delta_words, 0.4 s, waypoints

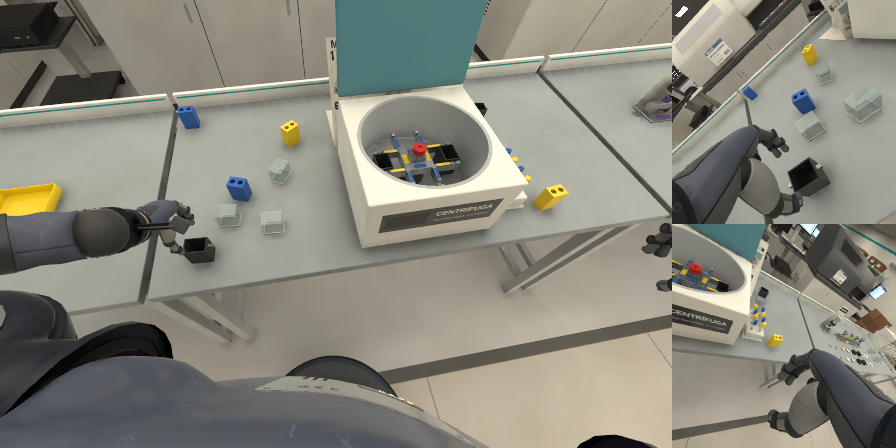R 479 387 168, 0 100 0, 36 1 93, 43, tips 15 18 125, 24 76 125, 7 76 125, -10 40 66, -21 39 60. L -341 556 315, 0 100 0, 10 0 -99, 59, tips 15 -9 124, 24 -84 125, 6 -84 125, -10 -40 66, -22 -39 59. Base. Camera 664, 0 85 53, 100 0 0

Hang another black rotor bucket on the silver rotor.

R right 0t500500500i500501500l500500500 L right 6 down 55 near 1 tipaway 0 close 1t500500500i500500500m500500500r500500500l500500500 B500500500
